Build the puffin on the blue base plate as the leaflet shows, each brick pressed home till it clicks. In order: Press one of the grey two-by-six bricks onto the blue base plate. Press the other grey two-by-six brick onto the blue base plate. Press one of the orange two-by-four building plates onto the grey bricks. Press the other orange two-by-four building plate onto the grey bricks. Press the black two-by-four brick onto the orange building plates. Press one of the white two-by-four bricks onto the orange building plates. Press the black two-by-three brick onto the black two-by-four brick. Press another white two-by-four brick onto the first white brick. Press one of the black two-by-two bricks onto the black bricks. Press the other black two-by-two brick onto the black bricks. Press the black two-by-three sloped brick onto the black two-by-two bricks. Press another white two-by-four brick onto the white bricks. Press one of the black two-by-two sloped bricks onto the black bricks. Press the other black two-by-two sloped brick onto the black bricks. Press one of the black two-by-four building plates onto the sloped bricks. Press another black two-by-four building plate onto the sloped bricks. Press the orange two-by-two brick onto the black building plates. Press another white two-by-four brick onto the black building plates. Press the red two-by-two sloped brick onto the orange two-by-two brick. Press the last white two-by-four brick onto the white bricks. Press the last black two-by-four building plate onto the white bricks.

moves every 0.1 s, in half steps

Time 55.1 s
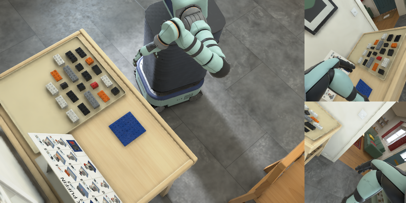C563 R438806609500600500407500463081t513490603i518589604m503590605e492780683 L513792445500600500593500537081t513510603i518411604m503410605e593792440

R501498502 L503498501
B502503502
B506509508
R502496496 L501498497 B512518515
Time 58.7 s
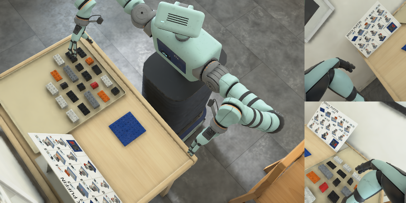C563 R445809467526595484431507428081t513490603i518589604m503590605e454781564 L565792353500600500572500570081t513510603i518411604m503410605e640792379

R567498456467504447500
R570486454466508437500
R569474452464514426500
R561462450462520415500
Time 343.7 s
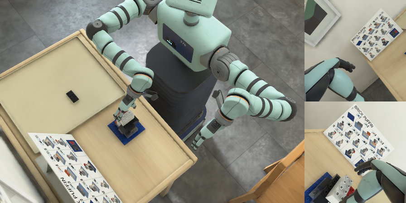C563 R494824397501600500425501434076t512495604i518584605m504583605e461777469 L565774353500600500572500570081t513510603i518411604m503410605e643770383

Rt500496499i496504499m501461479
Rt500495499i496504499m501462465
Ri498502499m500475465
Ri498502499m500491481
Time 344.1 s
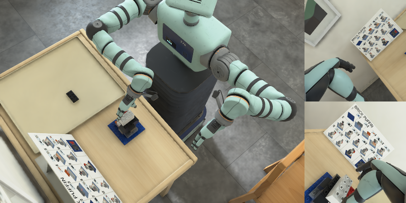C563 R494824397501600500425501434061t512490603i514588604m504540572e461777469 L565775353500600500572500570081t513510603i518411604m503410605e643770383

Rm501497491
Rm501499496
R499498506500498500500t501502501i500493502
R486498511500492500500t500505501i500492500
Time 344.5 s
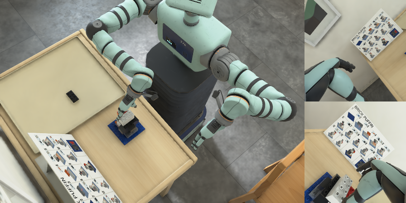C563 R494824397501600500425501434060t512490603i513588604m505537563e461777469 L565775353500600500572500570081t513510603i518411604m503410605e643770383

R469498519499486498500i500493500
R451496531498478497500t500505501
R439498538499470494500
R435500540500466493500t500503500
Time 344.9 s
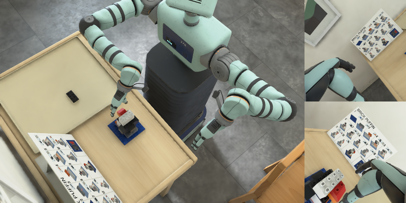C563 R485824403504600500437502422051t513495604i513580604m505537563e451782481 L565775353500600500572500570081t513510603i518411604m503410605e643770383

R439500538500464493500t500503499
R442500536499464494500t500503501i500494501m500500499
R443502533500464496500t500499499i500501500e474540568
R446506531501464494500t500500499i500501500
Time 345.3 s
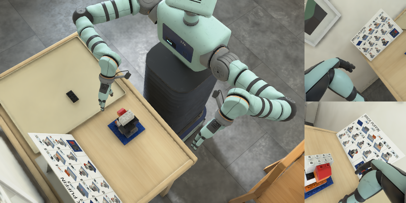C563 R471825410508600501461504408047t513498605i513578605m505537562e442791497 L565774353500600500572500570081t513510603i518411604m503410605e643770383

R449512532500464493500
R449518532499464494500
R450522529499464494500m500500501
R451524528499464494500
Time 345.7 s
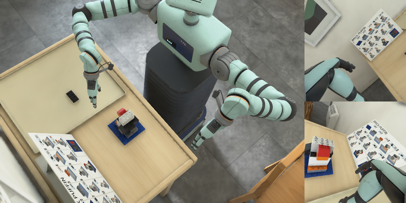C563 R460829417513599503489505401048t513498604i513580605m505537562e440797509 L565775353500600500572500570081t513510603i518411604m503410605e643770383

R454524528499464494500
R454524528500464496500
R454526528501462494500
R454526528500462493500
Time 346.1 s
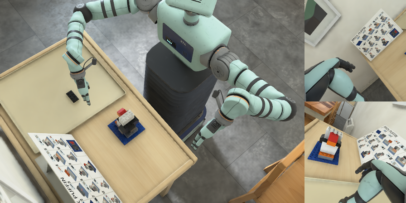C563 R450835422516598507517505402048t513498604i513580605m505537563e440803514 L565774353500600500572500570081t513510603i518411604m503410605e643770383

R452526529499464494500
R451528531500464496500
R451530531500464496500
R448532530500464496500
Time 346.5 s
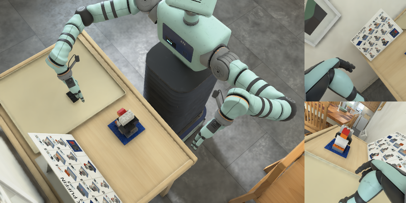C563 R439842429519598511544502410048t513498604i513580605m505537563e441807512 L565774353500600500572500570081t513510603i518411604m503410605e643770383

R446536531500464496500
R454540528501468497500
R463542523501474497500
R479536515502484499500
